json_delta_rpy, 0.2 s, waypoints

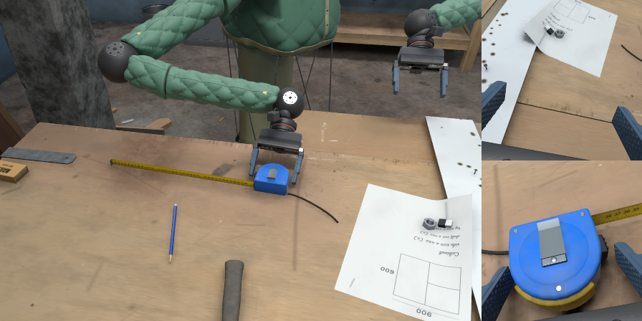R 646 -561 19, 52 -63 -57, -77 -64 1, 104. L 735 -143 177, 60 -58 -56, -70 -72 0, 110. Camera 1306 -1093 732, -66 43 -62, 56 83 -1

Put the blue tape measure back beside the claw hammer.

{"right": {"position": {"x": -0.7, "y": 0.3, "z": 0.0}, "grip": 0.89}, "left": {"position": {"x": 0.2, "y": -0.3, "z": -0.2}}}
